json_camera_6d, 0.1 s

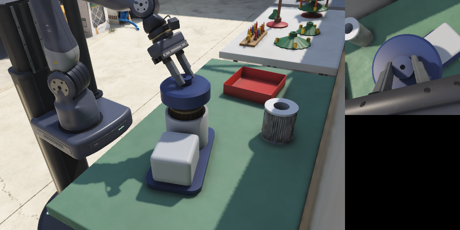R 36 -105 814, 50 85 15, -61 47 -64, 37. Camera 605, -6 -83 -55
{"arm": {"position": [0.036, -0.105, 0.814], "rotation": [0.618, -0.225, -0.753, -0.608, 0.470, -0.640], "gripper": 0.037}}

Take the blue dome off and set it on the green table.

{"arm": {"position": [0.041, -0.139, 0.802], "rotation": [0.623, -0.229, -0.748, -0.601, 0.472, -0.645], "gripper": 0.001}}
